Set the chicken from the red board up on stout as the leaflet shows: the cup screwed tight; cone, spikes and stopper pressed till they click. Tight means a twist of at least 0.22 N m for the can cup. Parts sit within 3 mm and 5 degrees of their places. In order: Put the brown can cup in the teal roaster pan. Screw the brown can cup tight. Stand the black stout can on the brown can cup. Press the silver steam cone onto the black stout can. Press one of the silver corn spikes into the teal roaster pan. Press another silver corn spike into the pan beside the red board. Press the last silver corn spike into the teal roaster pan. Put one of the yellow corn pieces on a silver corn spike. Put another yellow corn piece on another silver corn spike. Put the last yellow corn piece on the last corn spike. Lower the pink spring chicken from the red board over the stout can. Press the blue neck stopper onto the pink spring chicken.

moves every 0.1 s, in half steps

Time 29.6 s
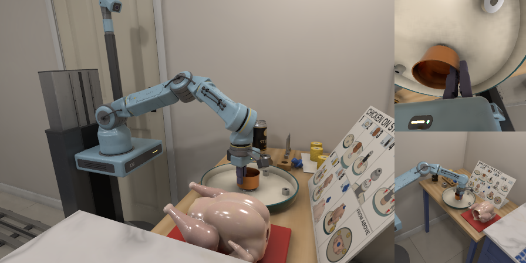C515 R531589422500600500427500431004e490518490

R500500500500506500500
R500500500500506500500
R500500500500510500500
R500500500500512500500
R500500502500514500500
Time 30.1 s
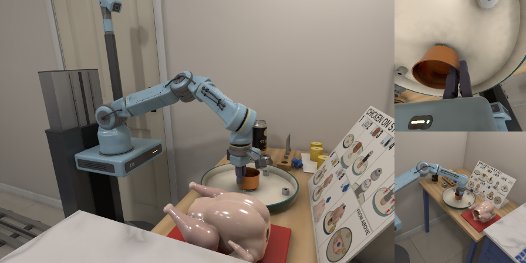C515 R531589423500600500423500436004e490518490

R498500502500516500500
R498500502500516502500
R500500502500514502500
R500500502500514500500
R500500502500514500500
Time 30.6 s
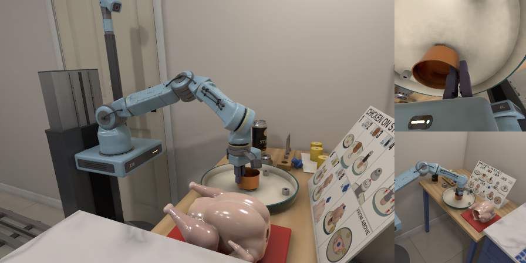C515 R530589424500600500416500446004e491518492

R500500502500516500500
R500500502500516500500
R500500502500514500500
R500500502500514500500
R500500502500516500500
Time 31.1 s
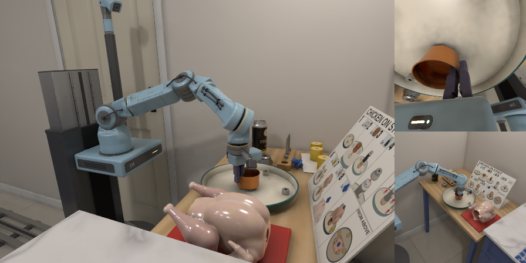C515 R529589424500600500410500457004e491518494

R500500502500516500500
R500500502500514500500
R502500502500514500500
R500500504500516500500
R502500504500516500500
